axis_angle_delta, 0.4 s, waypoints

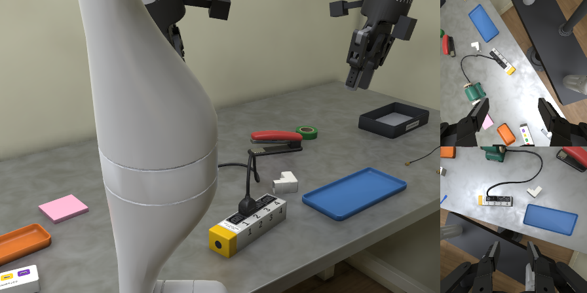R 340 -142 305, 9 23 -97, 39 -90 -18, 46. L 332 206 337, 6 -31 -95, -90 40 -18, 78. Camera -302 483 546, 81 -43 -40, -47 -88 0

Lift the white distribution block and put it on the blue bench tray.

right position: -0.9 0.7 -2.8; rotation: 0.43 -0.27 0.86 27.8; gripper: 4.2
left position: 1.6 -3.2 -10.1; rotation: -0.45 0.16 0.88 21.2
